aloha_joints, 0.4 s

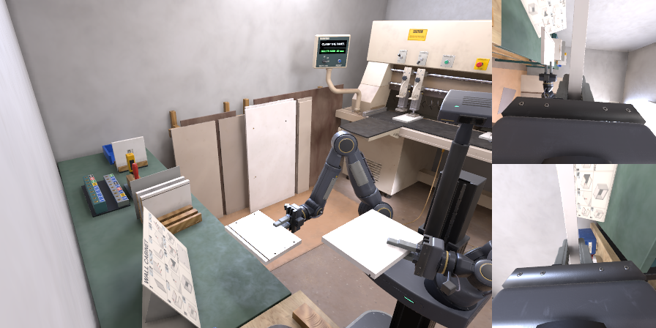R joints 24 16 -18 133 133 69 -83, 478 -371 195, 100 4 -1, -1 0 -100, 18. L joints -15 -1 -12 125 89 57 -37, 407 44 355, 41 -91 0, 0 0 100, 18. Torso joints 504. Base. Camera 1139 360 946, -52 -74 -43, -82 58 -1
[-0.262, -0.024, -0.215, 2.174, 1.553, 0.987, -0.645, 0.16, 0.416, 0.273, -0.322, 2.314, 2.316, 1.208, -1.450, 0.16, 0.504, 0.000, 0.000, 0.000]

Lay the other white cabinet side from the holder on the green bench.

[-0.261, -0.024, -0.216, 2.178, 1.565, 0.996, -0.656, 0.00, 0.467, 0.687, -0.287, 2.254, 2.475, 1.520, -1.650, 0.01, 0.504, 0.000, 0.000, 0.000]
